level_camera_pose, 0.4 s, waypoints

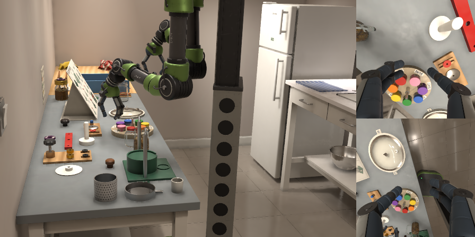R -115 402 2276, 0 100 0, 100 0 5, 56, tips 0 -37 145, 12 36 147, -12 36 146. L -290 541 1905, 1 100 1, -90 1 44, 48, tips 0 33 146, 12 -31 147, -12 -32 146. Base. Camera 665, 1 28 96, 100 -3 0
R471601819500600500600500505056t500500500i500500500m500500500 L428635726501600501410501544048t500500500i500500500m500500500 B500500500

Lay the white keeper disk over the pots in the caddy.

Rt500501500m500500501 L415636682501600500400501503048
